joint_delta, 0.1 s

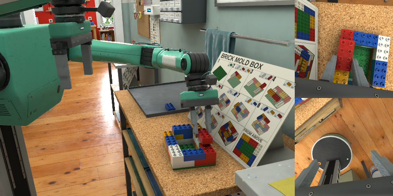R joints 127 58 -93 128 -57 100 -108, 382 -241 306, 0 0 -100, 0 -100 0, 110. L joints 79 18 -79 82 83 -73 -12, 670 -39 80, 12 -39 -91, -96 -29 0, 30. Torso joints 546. Base. Camera 649 -786 451, -18 92 -33, 98 18 -5

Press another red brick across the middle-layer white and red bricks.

L492501498501494506499491 B500500500
